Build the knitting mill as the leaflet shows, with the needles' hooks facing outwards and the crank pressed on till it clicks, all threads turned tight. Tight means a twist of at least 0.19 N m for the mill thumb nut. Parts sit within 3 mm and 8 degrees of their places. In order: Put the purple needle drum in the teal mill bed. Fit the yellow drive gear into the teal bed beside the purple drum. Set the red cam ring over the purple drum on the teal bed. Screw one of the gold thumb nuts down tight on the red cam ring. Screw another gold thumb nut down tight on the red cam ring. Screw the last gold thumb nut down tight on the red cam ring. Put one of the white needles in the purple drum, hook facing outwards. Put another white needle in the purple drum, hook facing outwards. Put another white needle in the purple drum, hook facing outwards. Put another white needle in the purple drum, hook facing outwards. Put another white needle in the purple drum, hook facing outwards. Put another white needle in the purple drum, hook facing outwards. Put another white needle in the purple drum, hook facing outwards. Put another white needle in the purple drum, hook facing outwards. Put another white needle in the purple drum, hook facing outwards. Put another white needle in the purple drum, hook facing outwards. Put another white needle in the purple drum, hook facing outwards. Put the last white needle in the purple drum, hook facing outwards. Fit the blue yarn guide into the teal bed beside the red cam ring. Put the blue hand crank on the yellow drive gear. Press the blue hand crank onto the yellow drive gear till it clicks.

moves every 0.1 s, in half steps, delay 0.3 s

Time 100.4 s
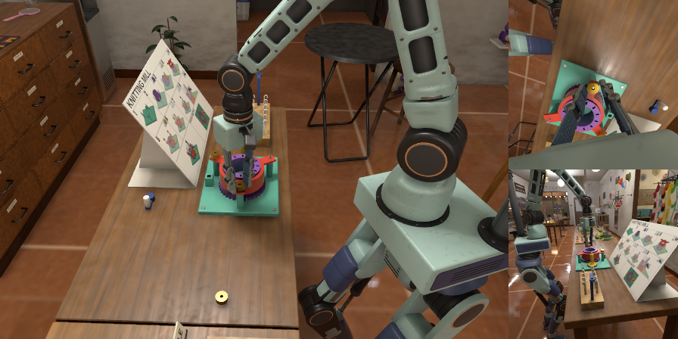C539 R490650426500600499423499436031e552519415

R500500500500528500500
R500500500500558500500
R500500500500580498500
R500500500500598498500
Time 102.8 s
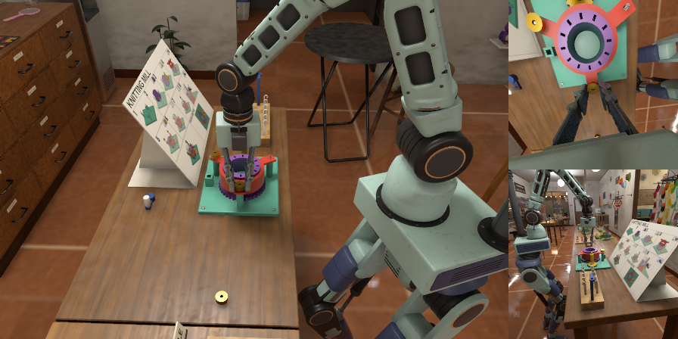C539 R490650426500600498600500498024e546520399

R498498502500592500500
R498498502500570498500
R498498502502548498500
R498498502502524500500
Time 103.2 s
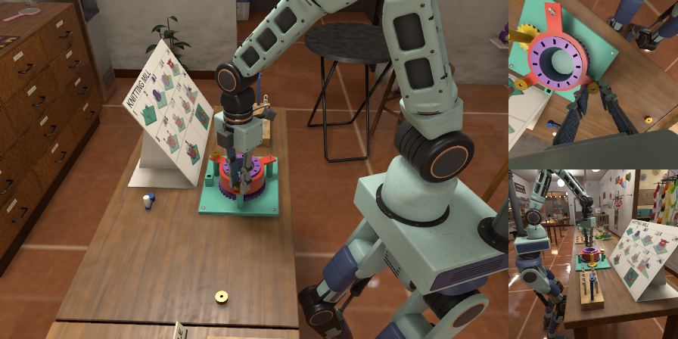C539 R490650426500600498568499426024e545521394

R498498502500508500500
hold
hold
R498498502500482500510
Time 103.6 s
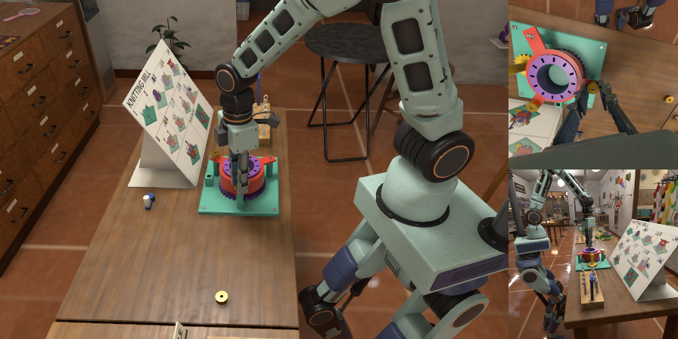C539 R490651426500600499543499410024e544522391

R498498502500460500508
R500500502500438500500
R502500500500420502500
R502500500498402502500
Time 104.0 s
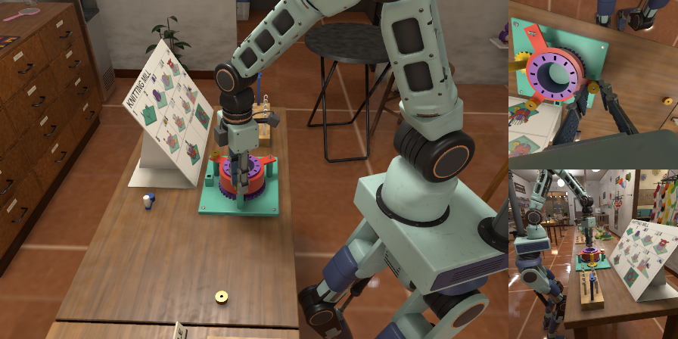C539 R490650426500600499550499413030e544522391

R502500500500390500500
R500500500500384500500
R500500500500384500500
R500500500500386502500
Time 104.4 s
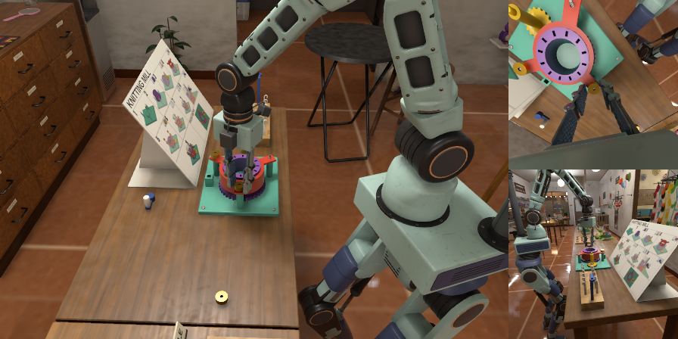C539 R490650426500600499592499460032e545521395

R500502500498386502500
R500500500500384500500
R500500500500386500500
R500500500500386502500
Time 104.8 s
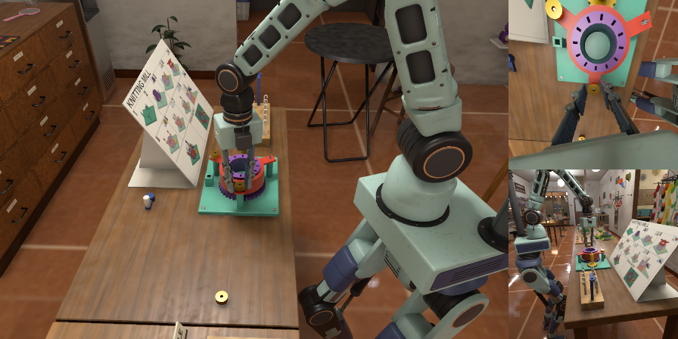C539 R490650426500600499590501544032e547520400

R500500500500386502500
R500500500500384500500
R500500500500386500500
R500500500498386502500
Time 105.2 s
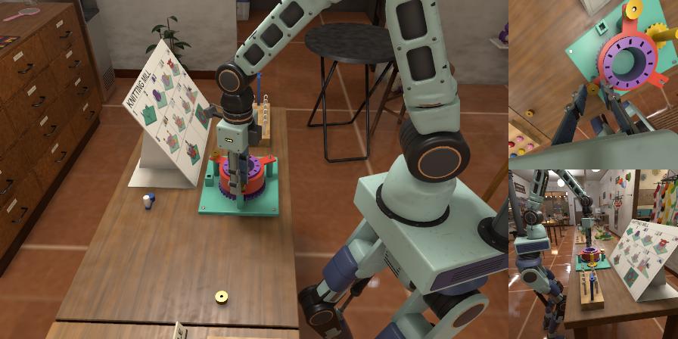C539 R490650426500600499525501597032e548519404

R500500500498384502500
R502500500500384502500
R500500500500386502500
R500500500500386502500
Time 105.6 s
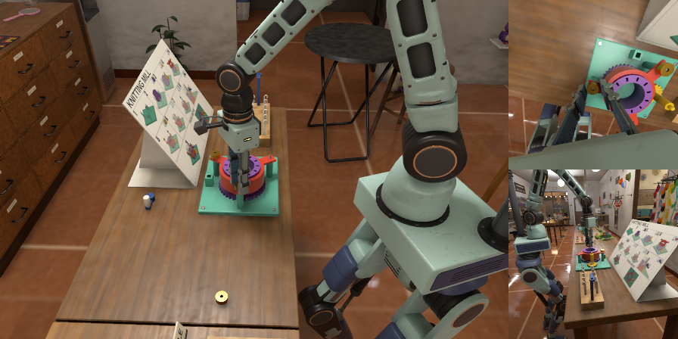C539 R490650426500600499444501583032e549519407

R500500500500386502500
R500500500500386502500
R500500500500386502500
R500500500500396502500
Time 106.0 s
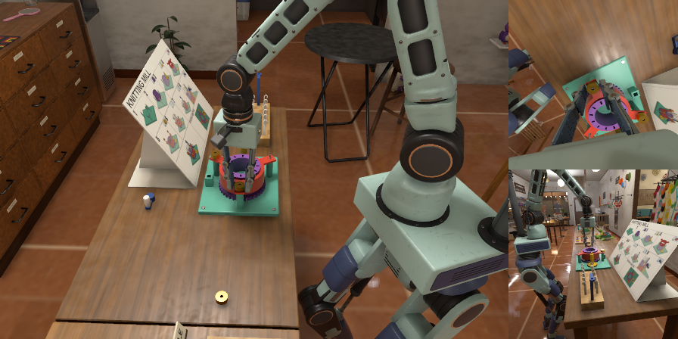C539 R490650426500600499401500511032e551519411

R500500500500410502500
R500500500500430500500
R500500500500454500468
R500500500500490500500
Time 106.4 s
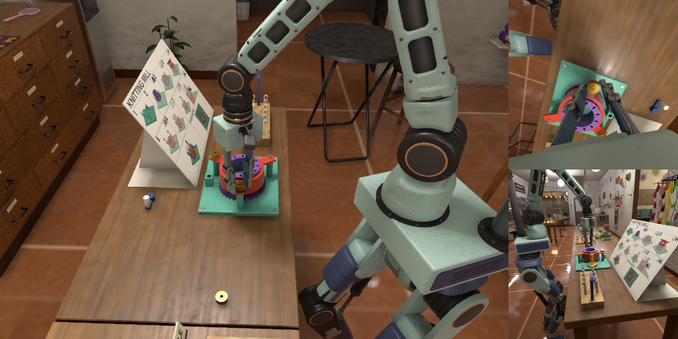C539 R490650426500600499423499436032e552520415

R502500500500526500500
R502500500500558500500
R502500500500580498500
R500500500500596498500
